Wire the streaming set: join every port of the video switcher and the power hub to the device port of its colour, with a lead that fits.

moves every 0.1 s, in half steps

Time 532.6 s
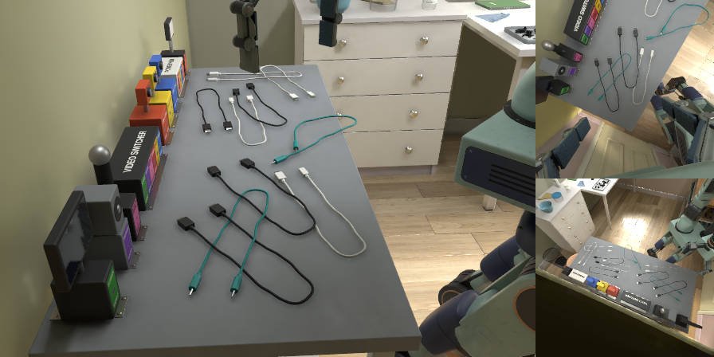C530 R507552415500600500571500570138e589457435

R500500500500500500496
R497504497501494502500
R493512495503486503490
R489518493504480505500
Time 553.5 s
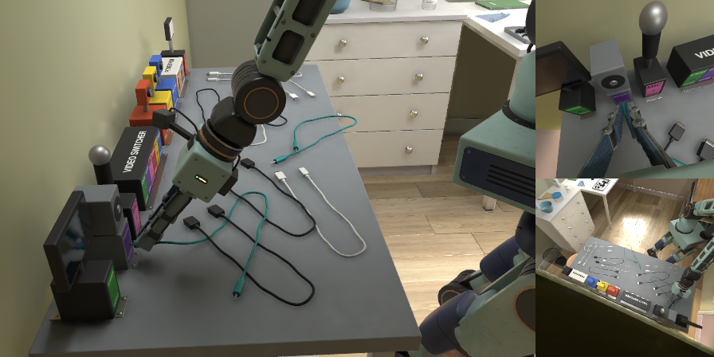C530 R455617403440580497497501600010e544487407

hold
hold
hold
hold
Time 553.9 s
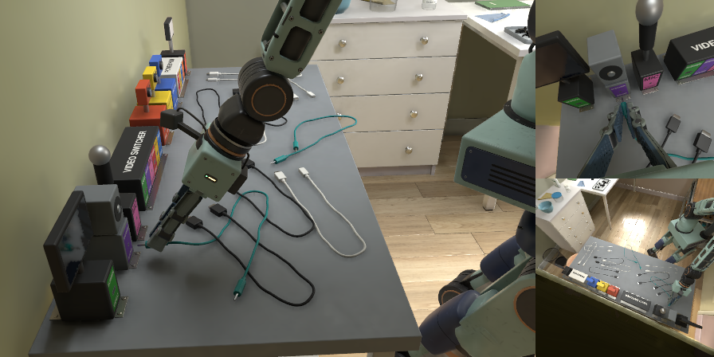C530 R457616403441581497497501600010e545486407

hold
hold
R493498498500502503500
R486496499501502504500
R485498497501502504500
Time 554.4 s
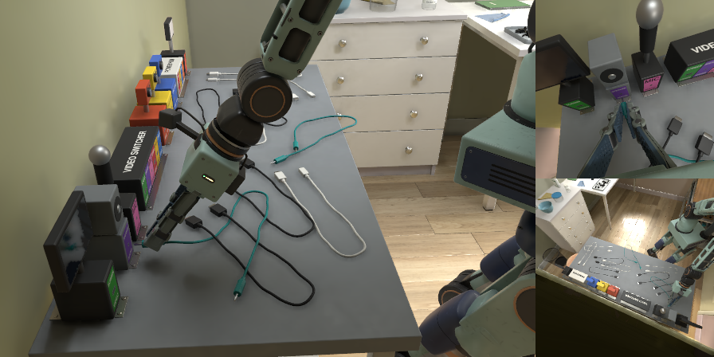C530 R455616403440580498497501600010e545486406

R489500499
R494500499
R496500498
hold
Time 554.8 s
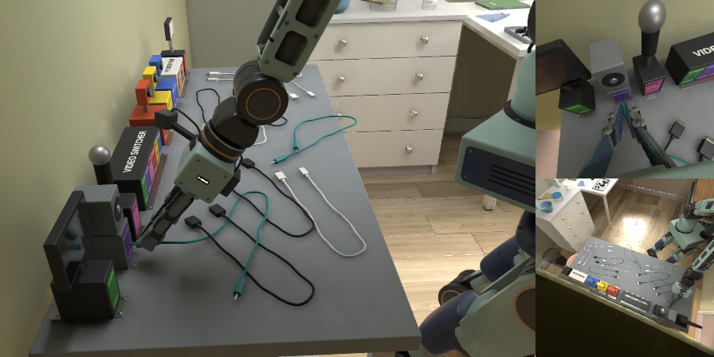C530 R454616402439579498498501600010e545487405

R498500501
R500500503
R500500503
R498500501
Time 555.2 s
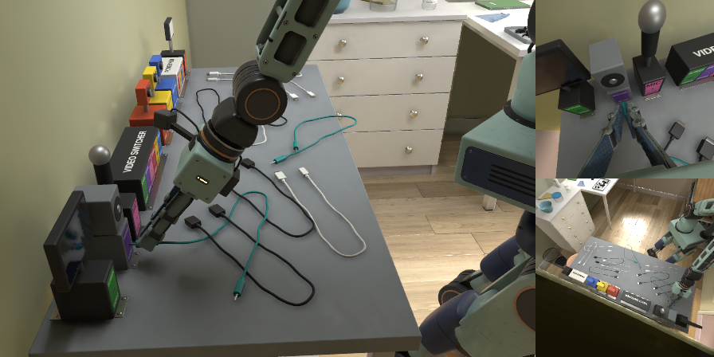C530 R453616403439579498498501600010e544487406

R497500500
R494500499
R492500499
R489500499
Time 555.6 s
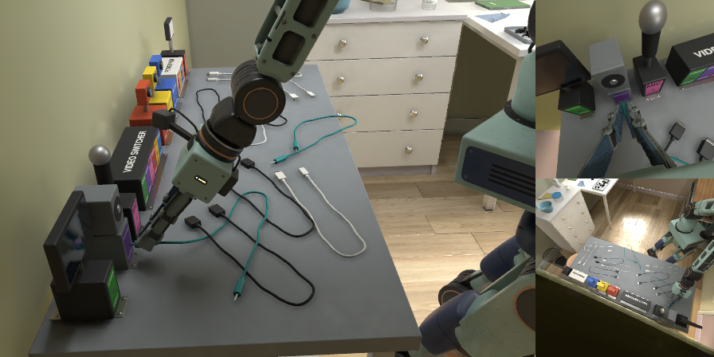C530 R453616402440580498498501600010e544487406

R487500500
R487500500
hold
hold
hold
